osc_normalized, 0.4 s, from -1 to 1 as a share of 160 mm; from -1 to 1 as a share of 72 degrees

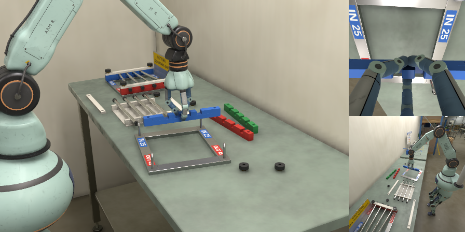R 483 -34 115, 0 -1 -100, 71 -70 1, 11, tips 0 -5 146, 6 5 146, -25 15 146. Base. Camera -177 -1165 623, 46 81 -37, 86 -50 -4

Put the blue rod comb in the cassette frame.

[0.119, 0.576, -0.046, 0.001, -0.003, -0.033, 1.00, 0.000, 0.000, 0.000, 0.000, 0.000, 0.000, 0.000, 0.000, 0.000, 0.000, 0.000, 0.000]
